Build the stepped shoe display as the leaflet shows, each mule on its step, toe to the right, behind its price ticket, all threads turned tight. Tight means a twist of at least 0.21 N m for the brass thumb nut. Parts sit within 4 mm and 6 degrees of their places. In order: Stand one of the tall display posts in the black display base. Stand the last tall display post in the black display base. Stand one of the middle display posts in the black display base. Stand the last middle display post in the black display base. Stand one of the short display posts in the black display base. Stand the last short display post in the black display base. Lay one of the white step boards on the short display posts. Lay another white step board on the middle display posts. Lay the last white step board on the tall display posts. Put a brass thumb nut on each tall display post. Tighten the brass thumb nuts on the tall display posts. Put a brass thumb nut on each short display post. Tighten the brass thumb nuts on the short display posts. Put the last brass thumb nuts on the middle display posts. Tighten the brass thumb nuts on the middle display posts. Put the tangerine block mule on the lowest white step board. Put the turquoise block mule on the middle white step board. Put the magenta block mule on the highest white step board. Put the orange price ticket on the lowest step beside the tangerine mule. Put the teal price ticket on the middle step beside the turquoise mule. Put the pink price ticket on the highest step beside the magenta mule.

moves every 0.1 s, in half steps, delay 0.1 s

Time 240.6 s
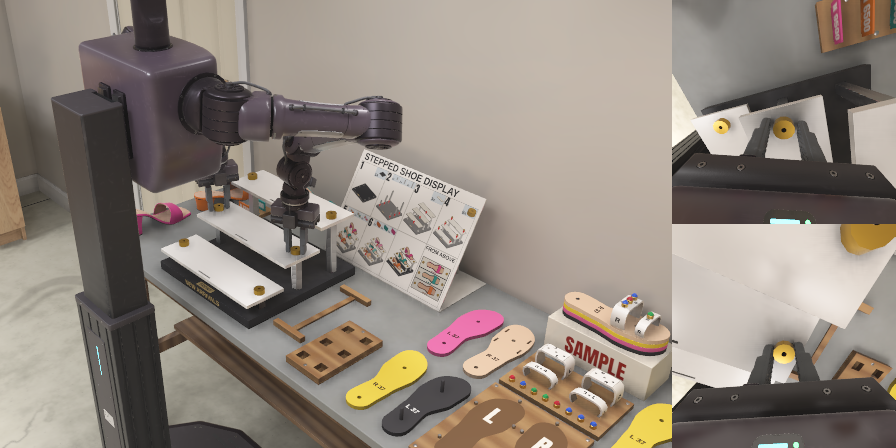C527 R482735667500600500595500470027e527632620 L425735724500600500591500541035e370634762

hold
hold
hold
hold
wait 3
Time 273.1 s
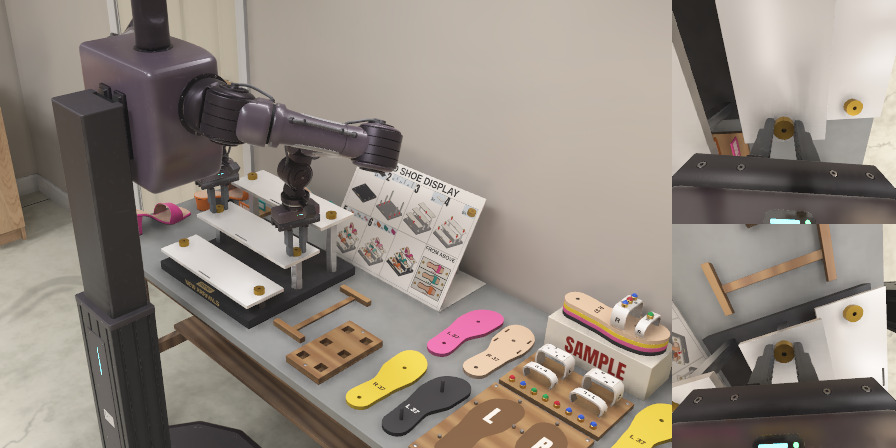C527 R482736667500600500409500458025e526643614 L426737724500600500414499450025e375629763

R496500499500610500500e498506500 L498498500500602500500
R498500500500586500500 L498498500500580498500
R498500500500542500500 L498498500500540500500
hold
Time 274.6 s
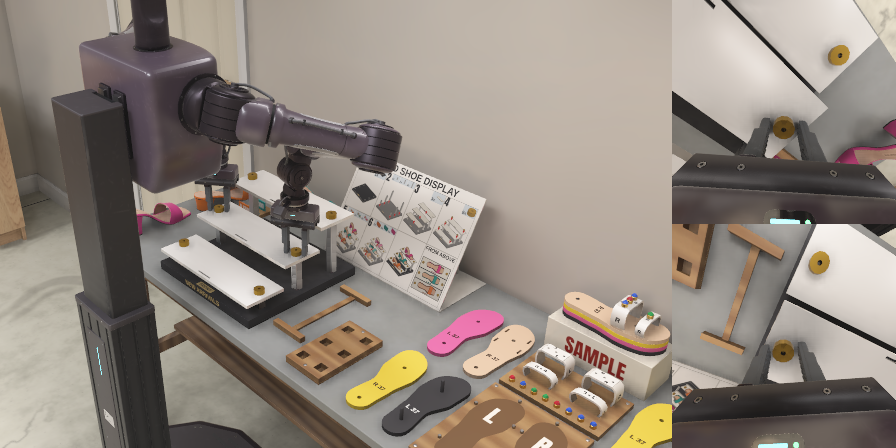C527 R481736667500600500404500527036e526643614 L425737724500600500401500514036e377626763

R514436502e515424509 L497438504500494500532
R537428509e514406499 L496430513500484500500
R549432511e508416491 L496436524500476500500
R545448510 L494452532502468500500
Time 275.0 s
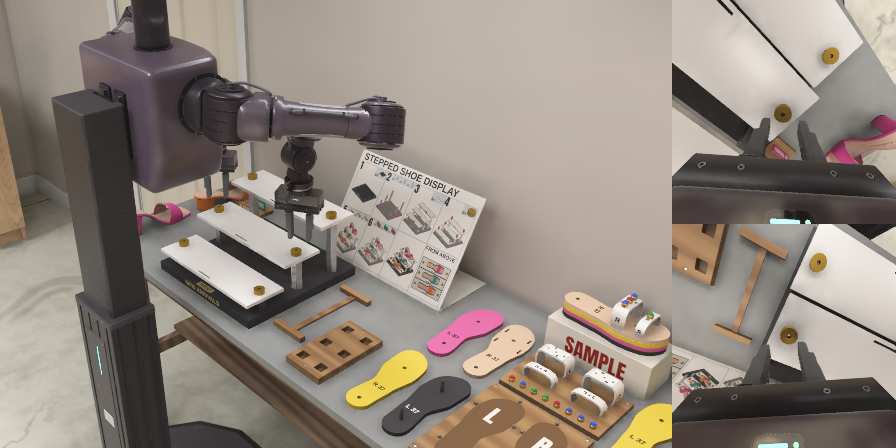C527 R486724668500600500404500527036e528628615 L425725726500600499400500508036e372620763

R530468505 L493468537502464500500
R512486502 L493484539500464500500
L493494537500464500500
L493500537500462500500
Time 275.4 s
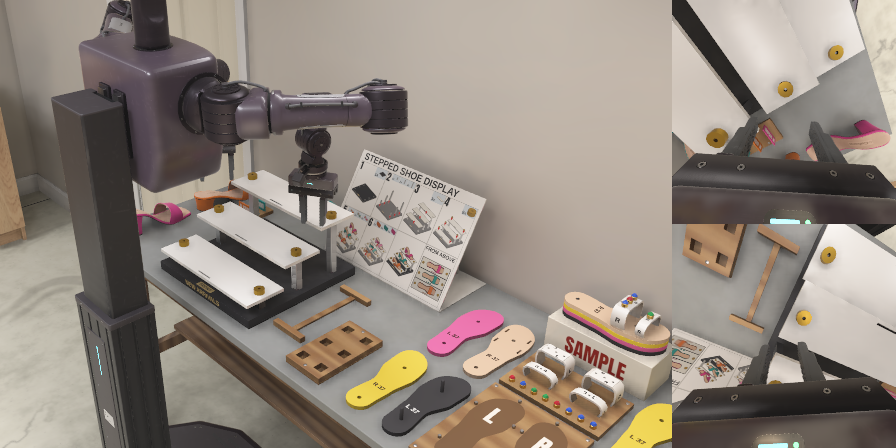C527 R492716670500600500404500527036e529621612 L424717734500600500402500482068e363617761

L493502539500462500500
L493508537500464500500
L493512537500464500500
L493516537500462500500
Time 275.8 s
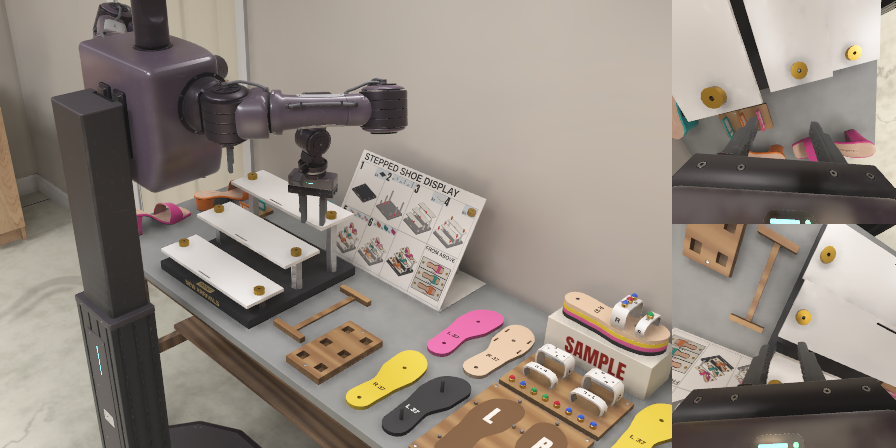C527 R492716670500600500404500527036e529621612 L423718743500600499411500455068e358619760

L493518537502462500500
L493520537502464500500
L493520537500464500500
L493518537500464500500e500502500
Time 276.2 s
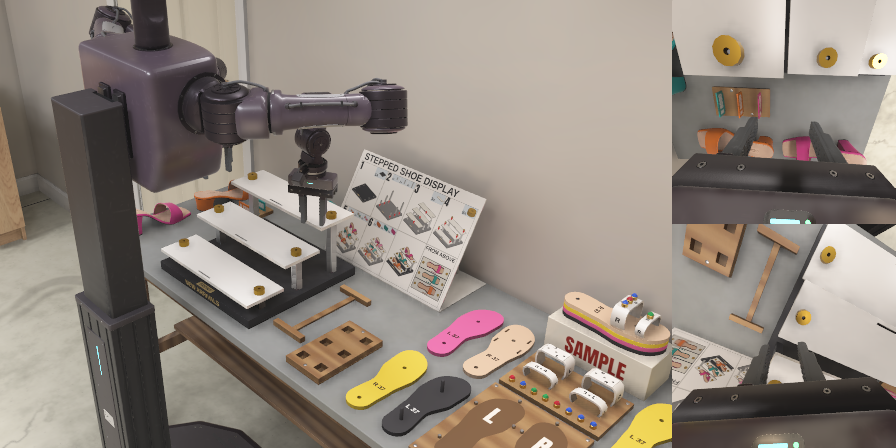C527 R492716670500600500404500527036e529621612 L421722751500600500427500432068e356621760

L494518535500464500500e506500501
L496518536500462500500
L495518538502462500500
L493518537502464498500
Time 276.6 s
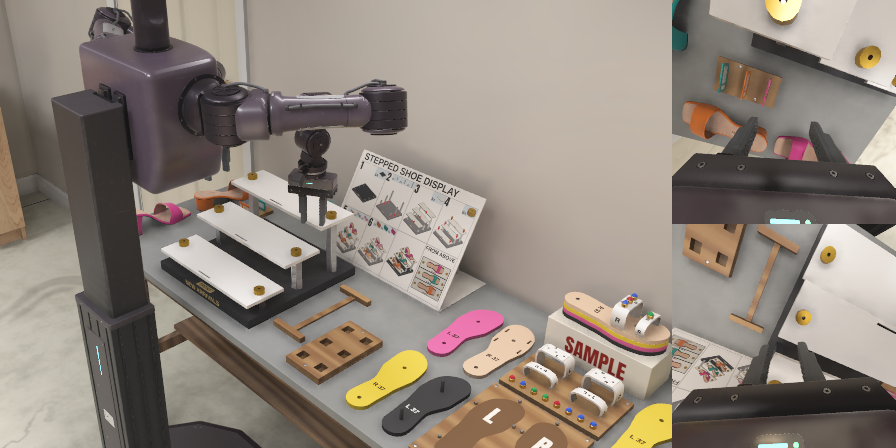C527 R492716670500600500404500527036e529622612 L420727760500600499449499414068e355621760

L494518535500464498500
L494518535500464500500
L495518538500464500500
L493518537500462500500
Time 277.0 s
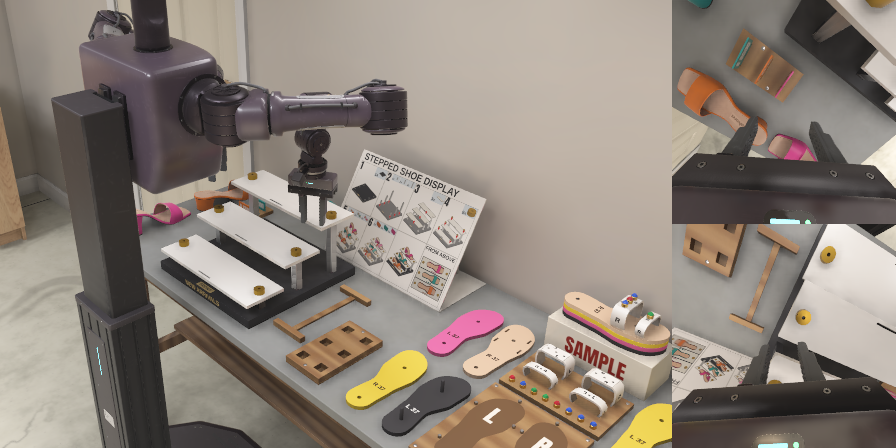C527 R492716670500600500404500527036e529622612 L418731769500600499476499403068e356623760

L494518535500462500500
L494518535502464500500
L493518537502464500500
L495518538500464500500
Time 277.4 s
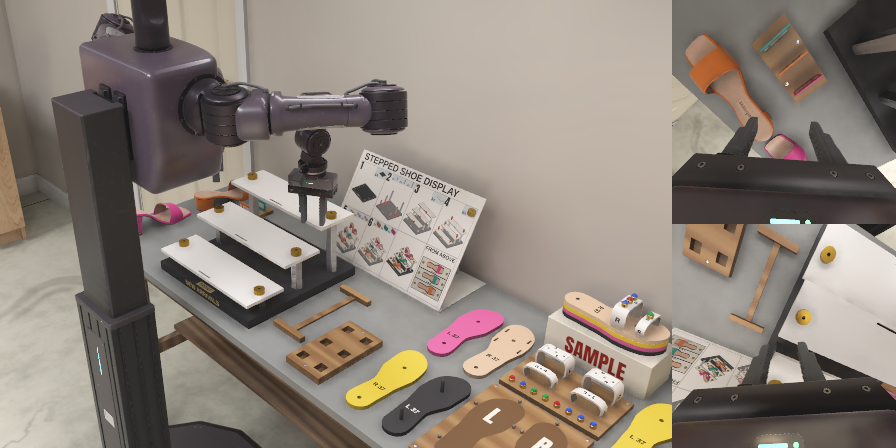C527 R492716670500600500404500527036e529622612 L417736778500600499504499400068e357626760

L496518536500464500500
L495518538502462498500
L493518537502462500500
L491518537500464500500
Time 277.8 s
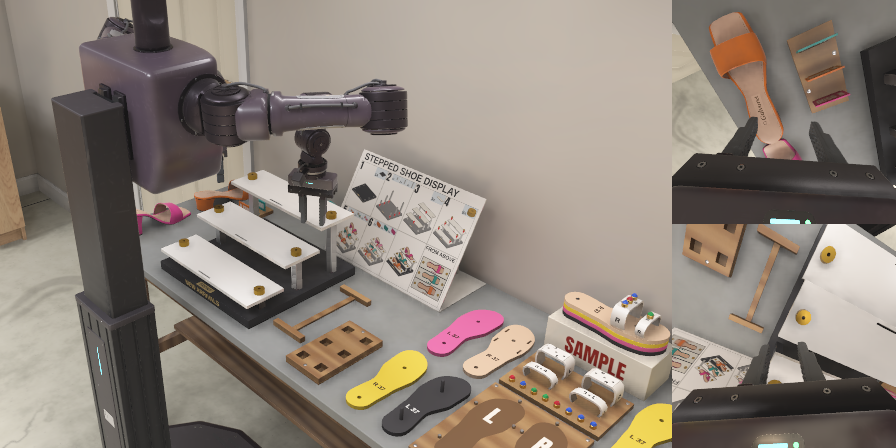C527 R492716670500600500404500527036e529622612 L416741787500600500532500405068e360628761

L494516535500464500500e526510503
L494516533500464500500e528510503
L497514530502470500500
L496512524502476500500
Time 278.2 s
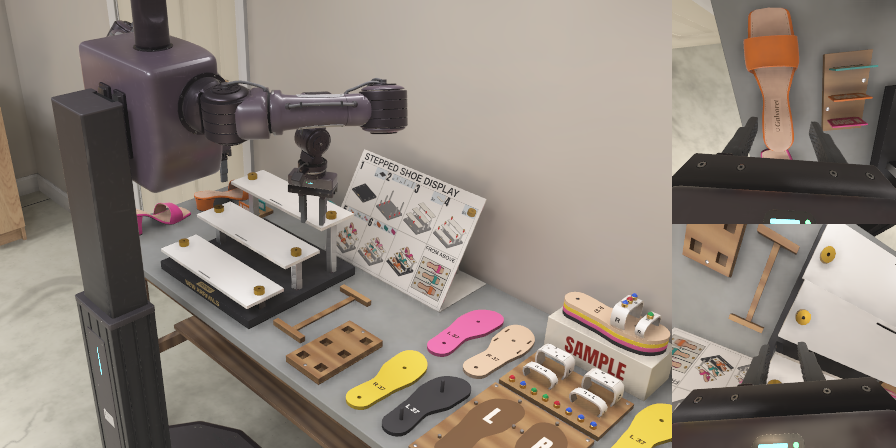C527 R492716670500600500404500527036e529622612 L414745795500600499557499418068e364631761

L498504514500484498500
L497500504
L498498498
hold
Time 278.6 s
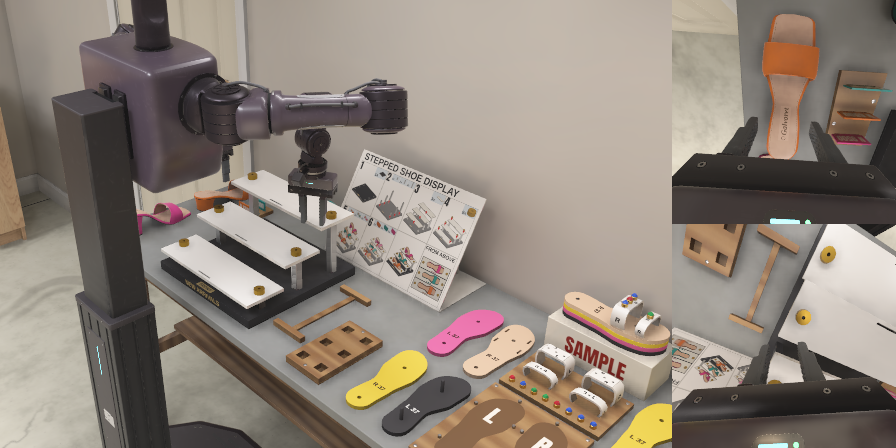C527 R492716670500600500404500527036e529622612 L414747799501600499567499426068e366633762

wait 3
R501500496
hold
R501500496
hold
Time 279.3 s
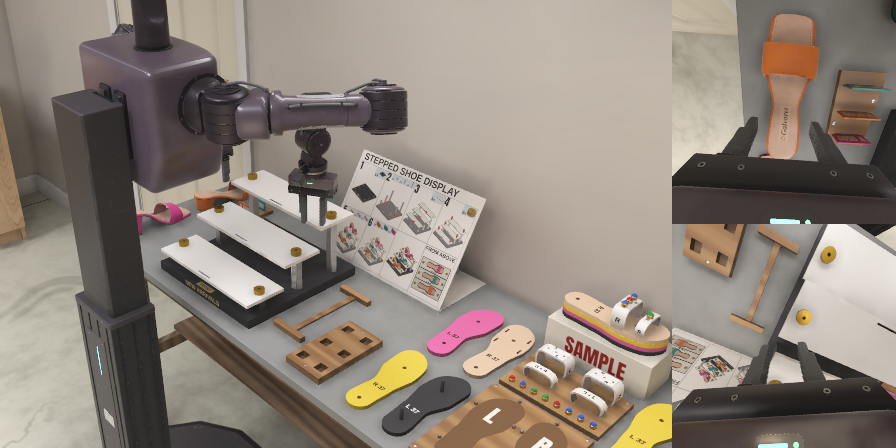C527 R492717670500600500404500527036e529622612 L414747799501600500567499426068e366633762

hold
L501520496
L501544494
L503560494
L505566497502500500500
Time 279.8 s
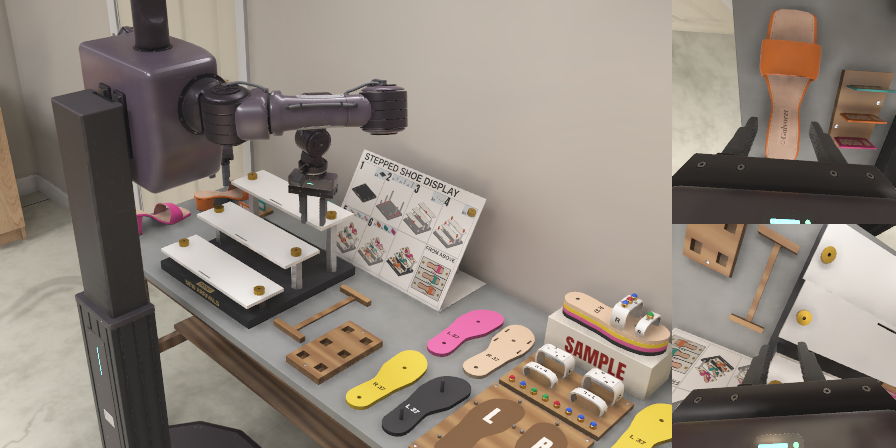C527 R492717670500600500404500527036e529622612 L414752799500600500567499426068e368635761

L503556496
L501540496
L501520496
hold
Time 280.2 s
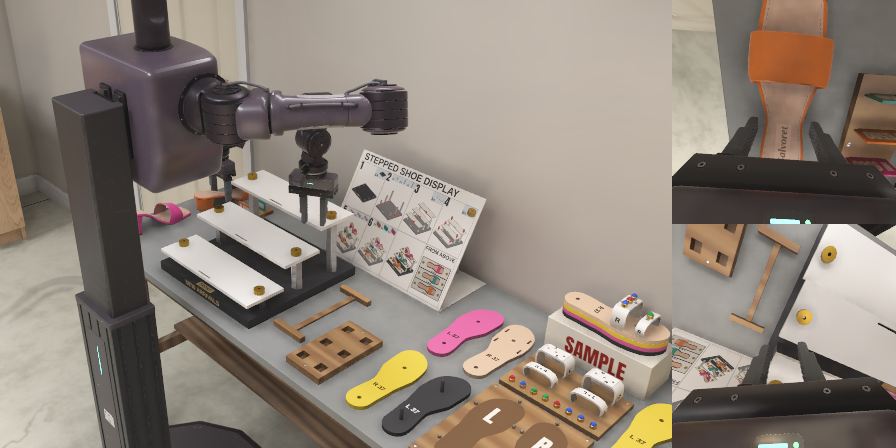C527 R493717670500600500404500527036e529622612 L415764799500600500567500426068e375643760

hold
L498496498500500500493
hold
L500498498500500500493
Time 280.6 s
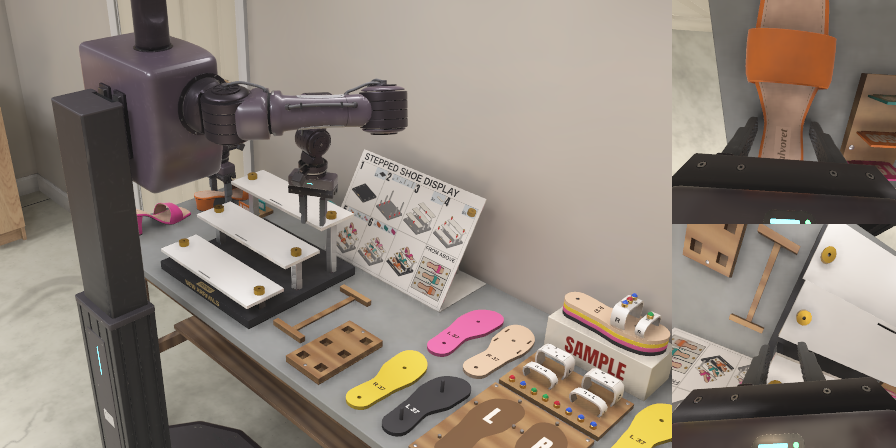C527 R492717670500600500404500527036e529622612 L415765798500600500567500426068e375643760

hold
L499498496500500500493
hold
hold
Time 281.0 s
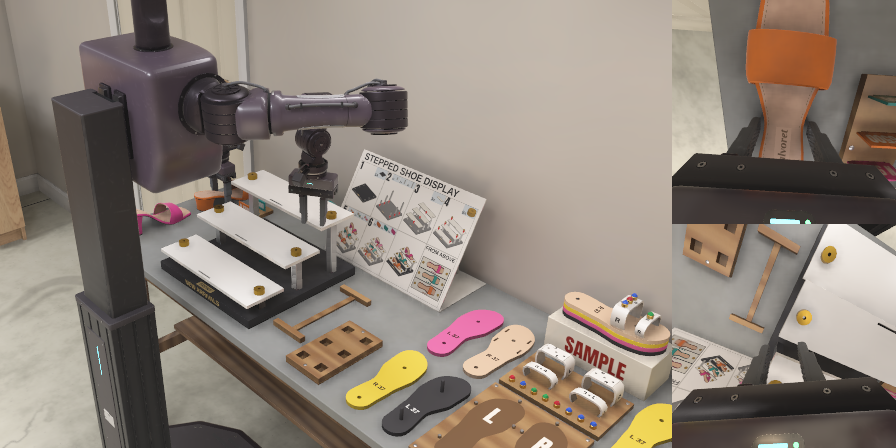C527 R493717670500600500404500527036e529622612 L415765798500600500567500426061e375644760

L500498498502500500493
L500498498502500500493
hold
L499492496500500500493
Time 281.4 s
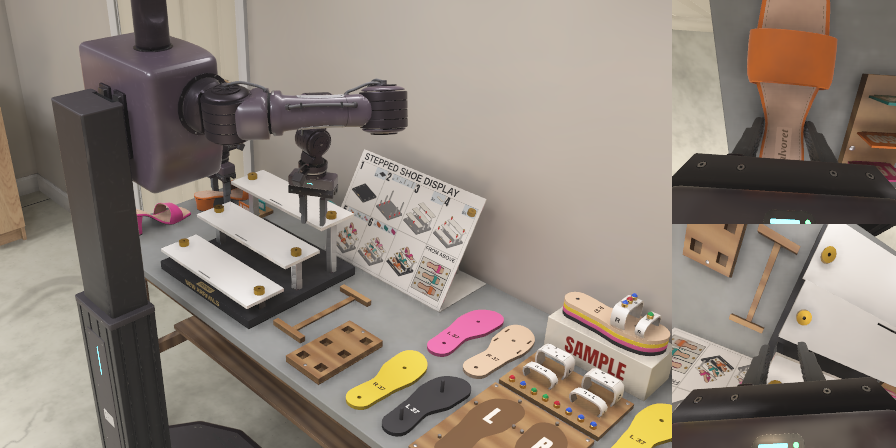C527 R492717670500600500404500527036e529622612 L415765799500600501567500426052e375643760

L499472494500502500500
L500446488500504500500
L504426468500512500493
L506418446500518500493
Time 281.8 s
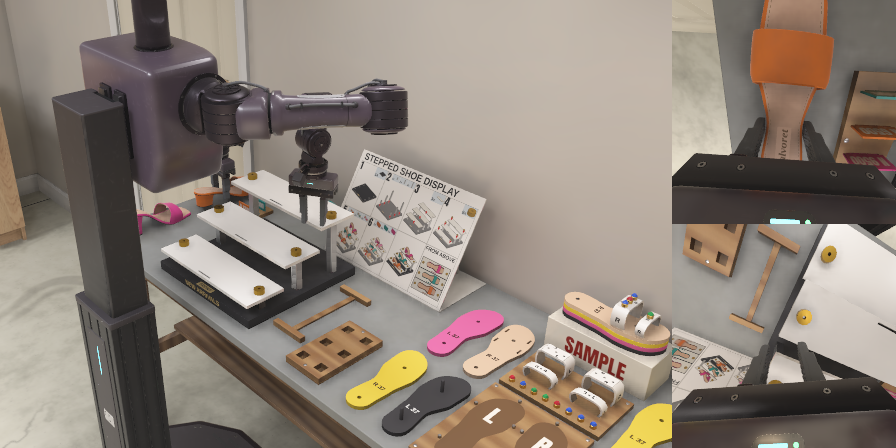C527 R493717670500600500404500527036e529622612 L415760798500600500566500425049e371640761

L505414436500522500500
L506414434500522500492
L505414436500522502500e466460496
L507414436500524502500
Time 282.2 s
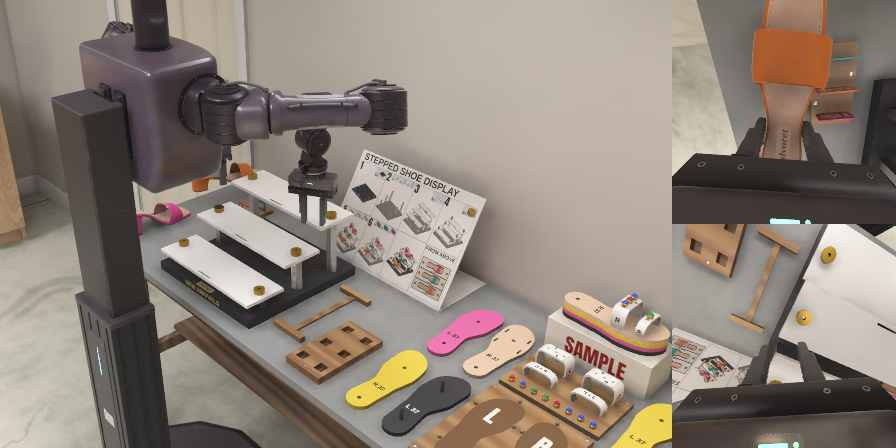C527 R492717670500600500404500527036e529622612 L416742785500600501553500416047e359630761

L508414434500524500500
L506414434498522500500
L506420434498522500500
L506430430500524502500
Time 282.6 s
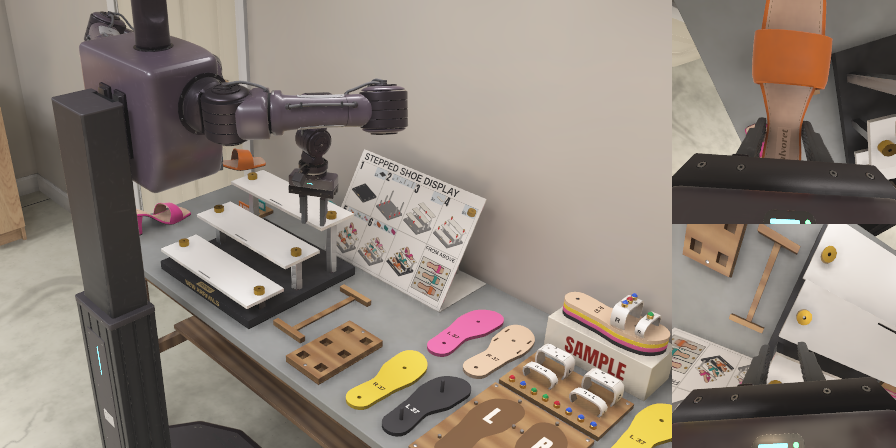C527 R493717670500600500404500527036e529622612 L418723771500600501538500407046e351623759

L508448422500528502500
L511466415500532500500
L510484408500534500500e525490507
L509494402498534500500
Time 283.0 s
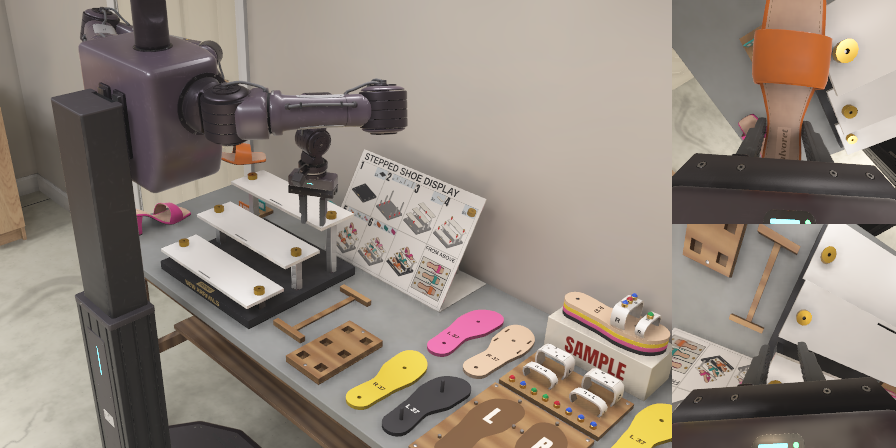C527 R492717670500600500404500527036e529622612 L420712755500600501517501401046e350621758

L510496400498534500500
L510500400500536500500
L509504402500536500500
L509508402500534500500
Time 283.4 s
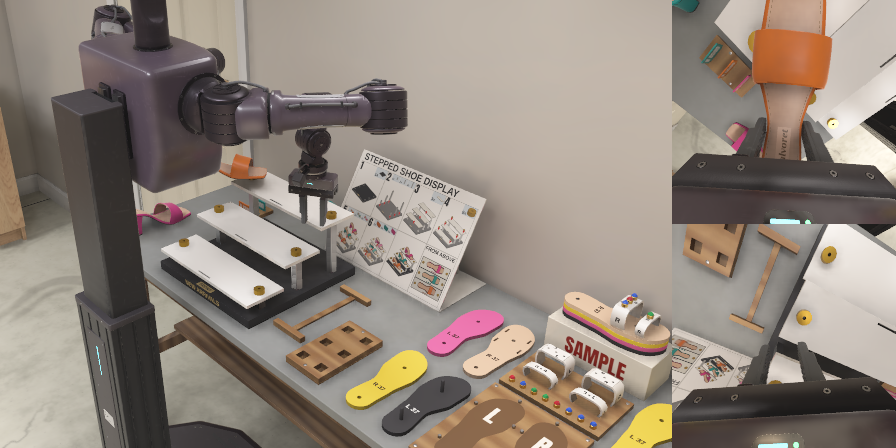C527 R492717670500600500404500527036e529622612 L422711734500600501490501401046e358620761

L509512402500534500500e596502509
L509516402498536500500e609494501
L511526406498534500500e619498493
L508538410500532500500e621518485
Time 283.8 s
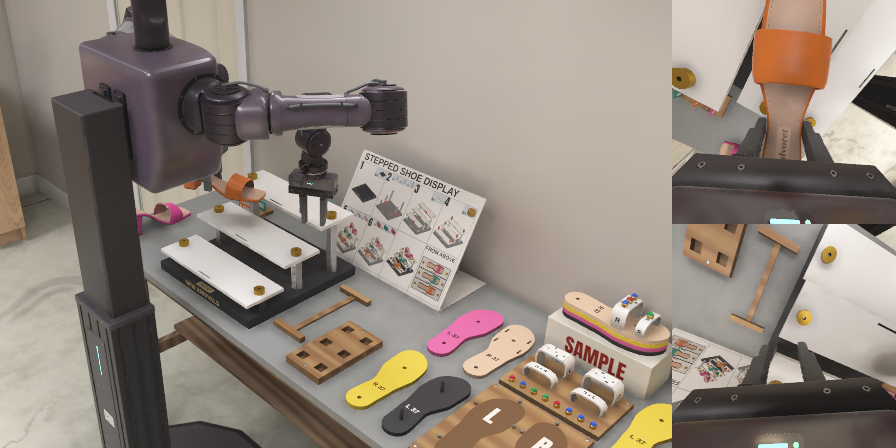C527 R493717670500600500404500527036e529622612 L425715713500600501464501407046e378620763

L508546410500532500500e618538474
L506548410500532500500
R498498498 L508550412500532500500
L506552418498530500500
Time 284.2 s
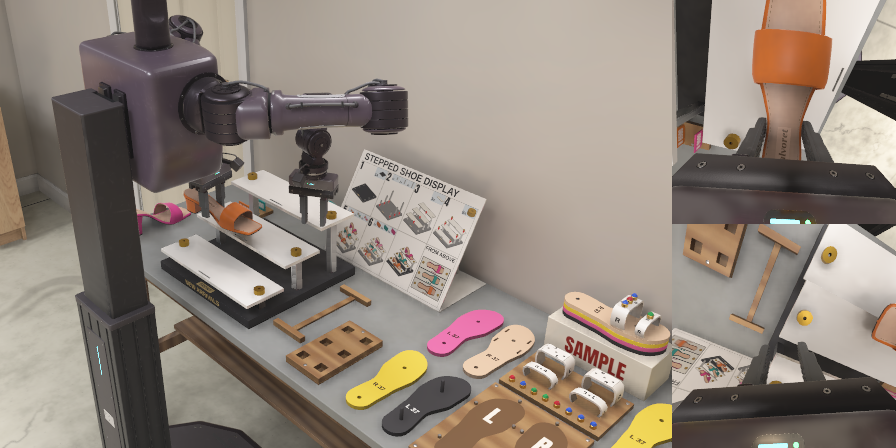C527 R493717670500600500404500527036e529622612 L427725693500600501442501419046e406627757

L504562442498520500500
L501572470500510500500e512566476
L498566489500504500500e494554491
L496550499
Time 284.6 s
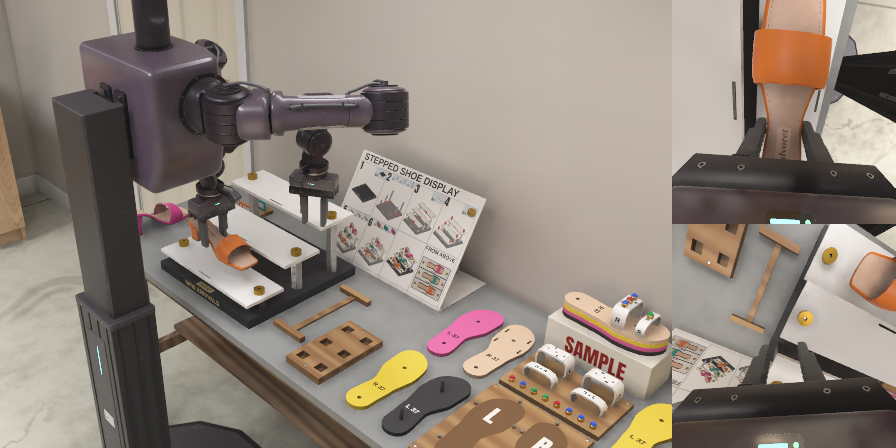C527 R493717670500600500404500527036e529622612 L429739680500600501430500429046e418641747

L496526501
hold
hold
L498496500
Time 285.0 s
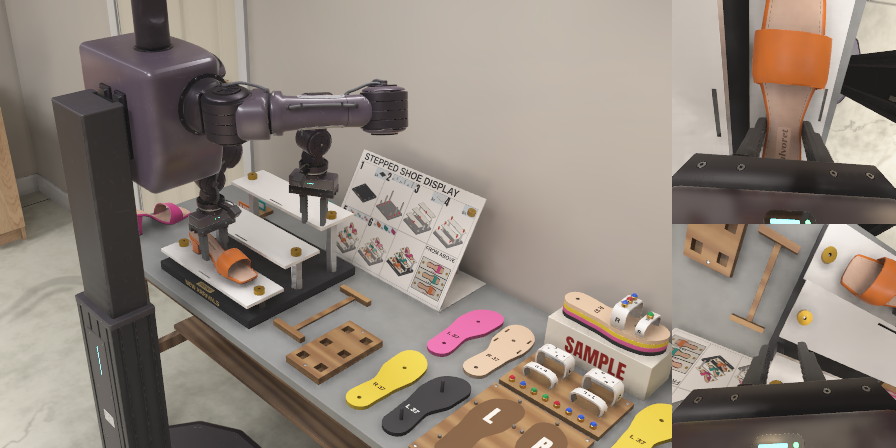C527 R493716670500600500404500527036e529622612 L429746680500600500429500429046e417646746

hold
hold
L498498502
L496498501
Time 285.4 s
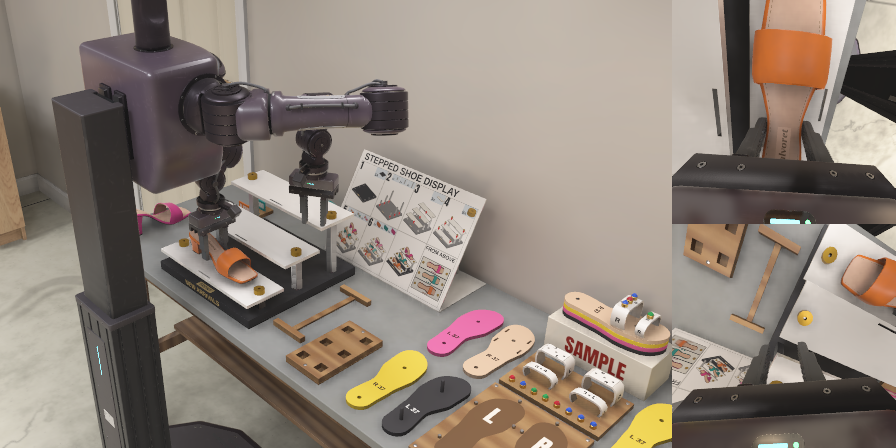C527 R493717670500600500404500527036e529622612 L429746680500600500429500429046e417646747

L496498501
hold
hold
L498508498500502498500
L500516498500504498500
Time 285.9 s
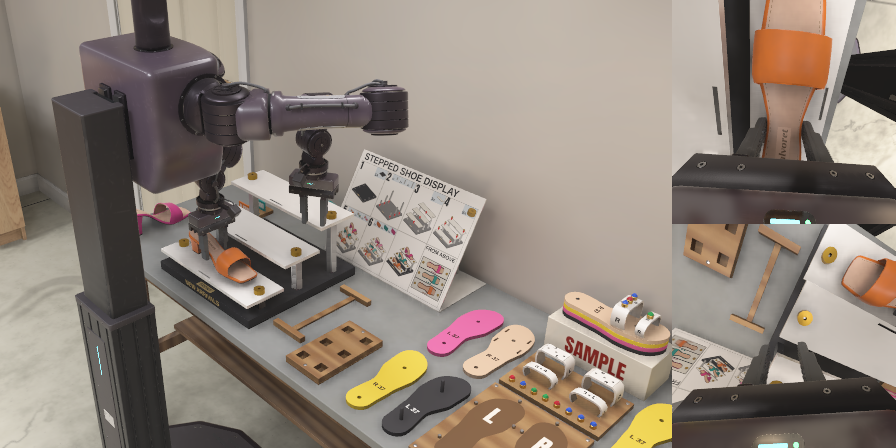C527 R493717670500600500404500527036e529622612 L428746681500600500429500429046e417646747

L500514498
L498510498
hold
hold
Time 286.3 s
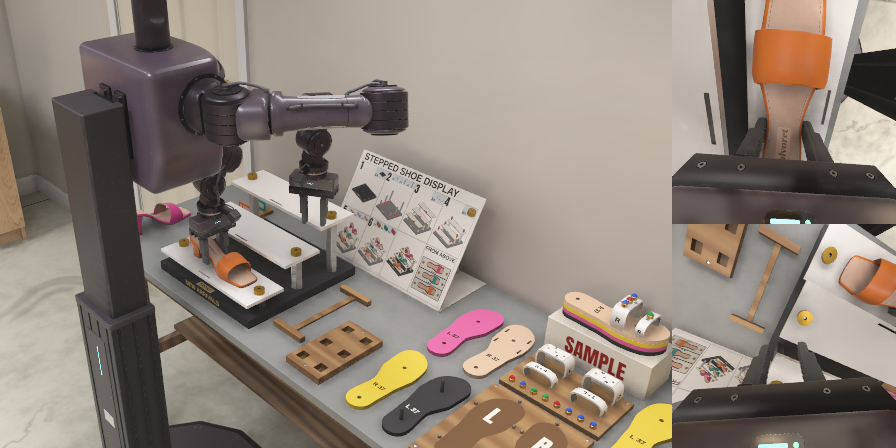C527 R493717670500600500404500527036e529622612 L429749680501600500428501431046e417648746

L498502500500500500517
hold
hold
hold
hold
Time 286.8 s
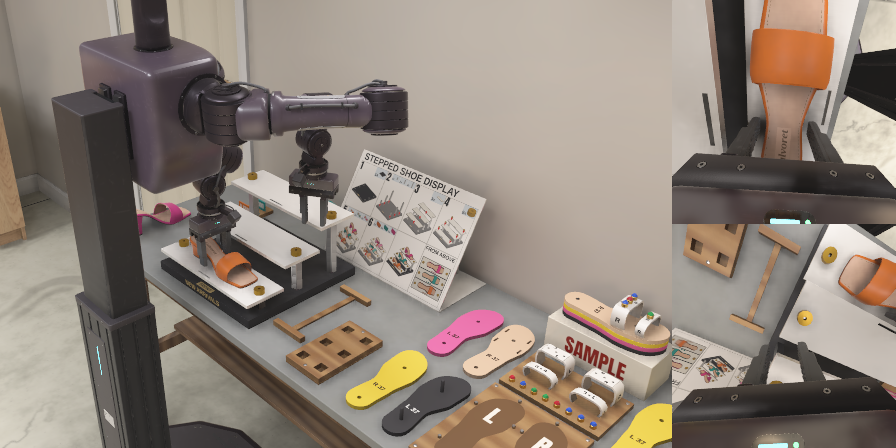C527 R493717670500600500404500527036e529622612 L429750680500600500428500431063e417648746

hold
R498496500 L498496500
R498484500e500478502 L498478500
R498474500e497462508 L498458500
R498480500e497470508 L496438499
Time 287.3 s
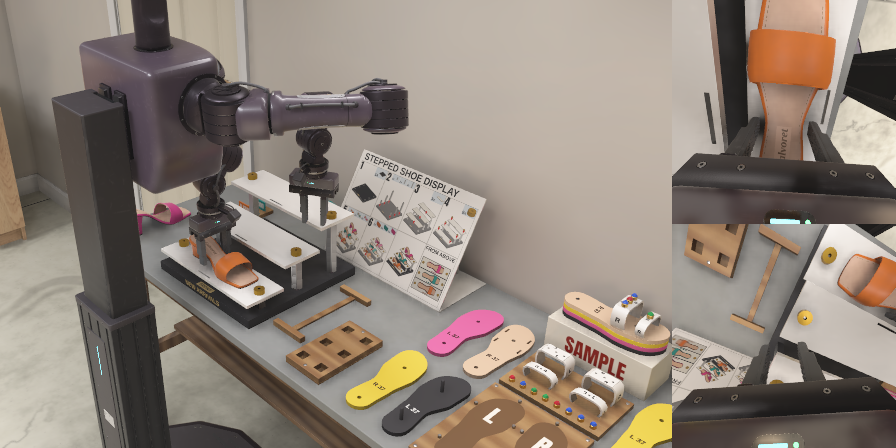C527 R493715670500600500404500527036e529620612 L429748680500600500428500431063e417647746

R496492499e500494500 L496426499
Re500502502 L498436500
L498456500
L498478500
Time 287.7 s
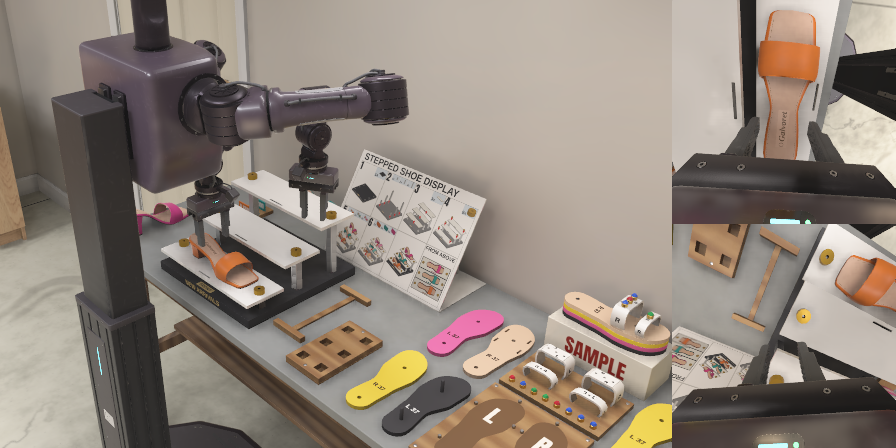C527 R493713670500600500404500527036e528616612 L429734680501600500428501431063e418639748

L498494500
hold
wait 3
R494498501
hold
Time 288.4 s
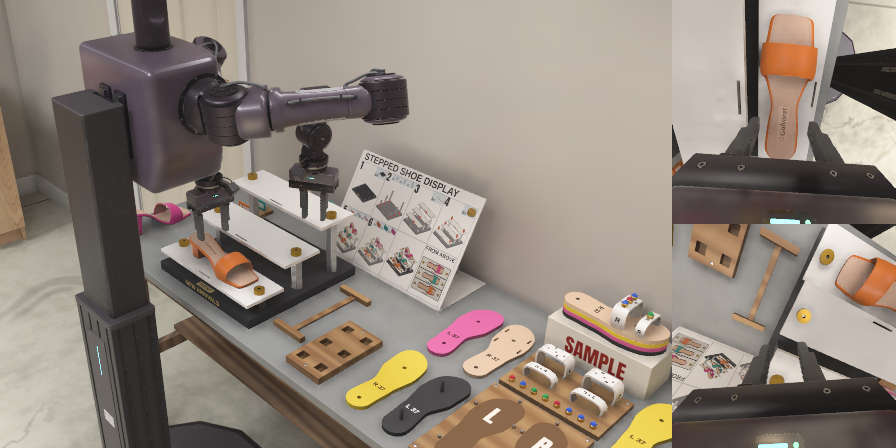C527 R493713670500600500404500527036e528616612 L429731680500600500428500431063e418637748

hold
hold
B500502496
B500510484
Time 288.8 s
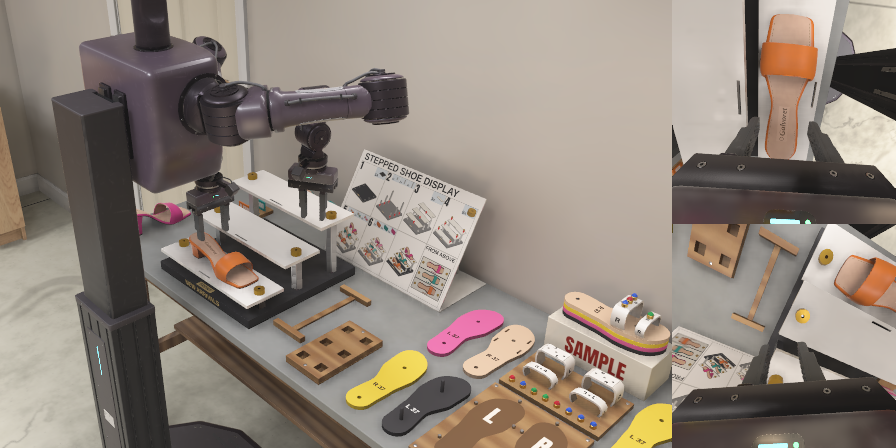C527 R492713670500600500404500527036e528616613 L429731680500600500428500431063e418637748

B501520467
B501530451
B502536440
B502539435
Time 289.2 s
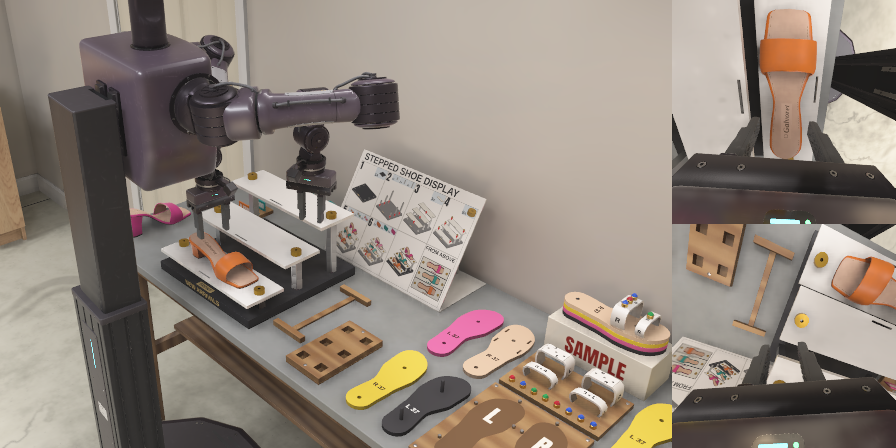C527 R491713667499600500407499536036e521616607 L428731683500600500422500437063e423637752

B502538436
B502535442
B502528452
B501520466
